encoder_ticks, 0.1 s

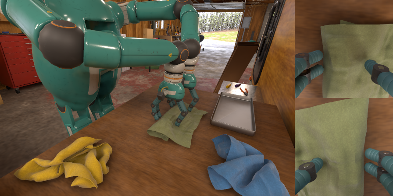R joints 76 31 -69 84 75 -87 -114, 464 -47 834, -3 0 -100, -100 -1 3, 61, tips 0 -39 146, 12 38 147, -12 38 147. L joints 99 38 -106 89 -80 59 67, 465 84 835, -2 0 -100, 100 1 -2, 61, tips 0 39 146, 12 -38 147, -12 -38 146. Torso joints 483. Base. Camera 655 -511 1138, -47 78 -41, 85 53 3
2909,2404,1257,3009,2906,1061,754,61,0,-39,146,12,38,147,-12,38,147,3173,2483,844,3057,1136,2722,2807,61,0,39,146,12,-38,147,-12,-38,146,483,0,0,2048

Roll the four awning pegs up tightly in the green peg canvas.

2902,2398,1253,2995,2903,1067,746,62,0,-40,146,12,39,147,-12,39,147,3162,2475,843,3044,1136,2720,2800,62,0,40,146,12,-39,147,-12,-39,146,483,0,0,2048
